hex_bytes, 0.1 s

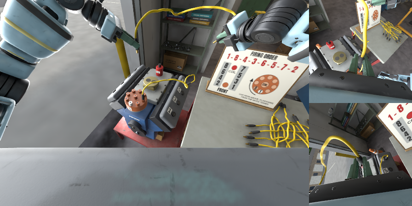R 294 181 503, -6 48 88, 66 68 -32, 14. L -74 175 432, 72 66 21, 26 2 -96, 15. Base. Head 0 52. Camera 1416, 0 79 62, 100 0 0

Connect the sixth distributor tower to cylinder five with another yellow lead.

7E4823814800800800FFF7E8801816800800800FFF800800800800800
